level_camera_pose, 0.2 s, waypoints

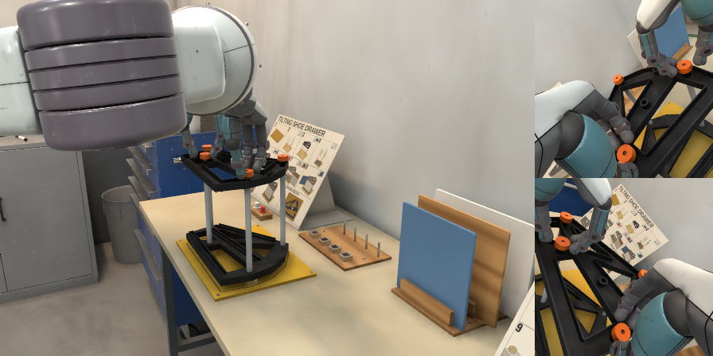R -47 266 939, 1 100 -1, 43 1 90, 26, tips 21 35 153, 34 82 154, 9 81 154. L -156 266 1091, -1 100 -1, -100 -1 -10, 27, tips 21 -35 153, 34 -81 154, 9 -82 154. Base. Camera 547, 0 30 96, 100 1 0
R488566485501600499543501590026t500500500i500500500m500500500 L461567523499600499400499490027t500500500i500500500m500500500 B500500500

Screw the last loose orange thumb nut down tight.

R488567485500600499486501599026i501500500m500501500 L461566523500600499423500436027 B499500500
